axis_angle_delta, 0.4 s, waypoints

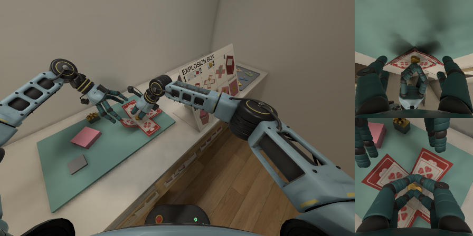R 526 198 864, 11 63 -77, 98 -17 0, 0, tips 19 -3 130, 19 6 131, -19 5 130, -19 -5 130. L 519 267 897, 2 -56 -83, 100 3 0, 109, tips 19 65 132, 19 -61 131, -19 -63 132, -19 60 132. Base. Camera 130 1 1281, 66 0 -75, 0 -100 0

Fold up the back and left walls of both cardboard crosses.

right position: 0.0 0.1 -0.5; rotation: 0.17 0.98 -0.11 0.1; thumb: 0.0 2.5 -1.7; index: 0.0 -3.8 -3.0; middle: 0.0 -3.6 -2.9; ring: 0.0 3.6 -2.9
left position: 0.1 0.0 -0.1; rotation: 0.47 0.87 0.16 0.1; gripper: 10.6; thumb: 0.0 -0.4 -0.1; index: 0.0 -0.1 0.0; middle: 0.0 0.3 -0.1; ring: 0.0 0.1 0.0
base: 0.0 0.0 0.0
